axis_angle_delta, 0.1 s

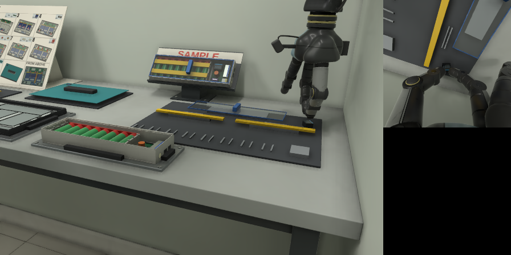R 941 57 55, -1 -1 -100, 42 91 -1, 7, tips 0 -16 176, 30 123 158, 0 14 178, -30 125 157. Base. Camera 397 -522 269, 37 86 -34, 92 -39 2

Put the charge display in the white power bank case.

position: 0.4 0.0 -0.4; rotation: -0.12 -0.12 0.98 2.4; gripper: 0.7; thumb: 0.0 0.1 0.0; index: 0.0 0.2 -0.1; middle: 0.0 0.0 0.0; ring: 0.0 0.0 0.0
base: 0.0 0.0 0.0
